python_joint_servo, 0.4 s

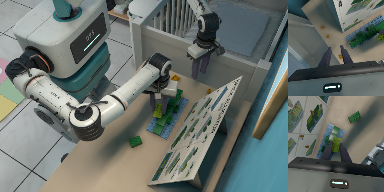R joints 93 16 -92 94 -87 89 -27, 433 -17 84, -1 0 -100, -97 -25 1, 31. L joints 106 37 -104 87 103 -87 22, 513 201 123, -2 0 -100, -43 -90 1, 38. Torso joints 247. Base. Camera 699 -569 977, -31 52 -79, 88 47 -4
right.servo_j([1.626, 0.275, -1.601, 1.638, -1.510, 1.554, -0.465])
right.gripper.move(0.031)
left.servo_j([1.843, 0.641, -1.815, 1.511, 1.806, -1.516, 0.385])
left.gripper.move(0.038)
torso.move(0.247)
base.move(0.000, 0.000, 0.000)

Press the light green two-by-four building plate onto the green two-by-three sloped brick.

right.servo_j([1.612, 0.177, -1.613, 1.485, -1.525, 1.538, -0.243])
right.gripper.move(0.021)
left.servo_j([1.690, 0.434, -1.779, 1.017, 1.749, -1.498, -0.686])
